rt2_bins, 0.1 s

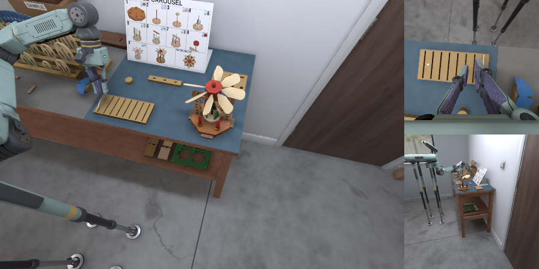R 535 -120 954, -43 -7 -90, -8 100 -4, 14. Base. Camera 89 -627 1541, 50 12 -86, 24 -97 0

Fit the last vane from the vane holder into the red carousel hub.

0 129 134 122 131 128 124 225 128 128 128
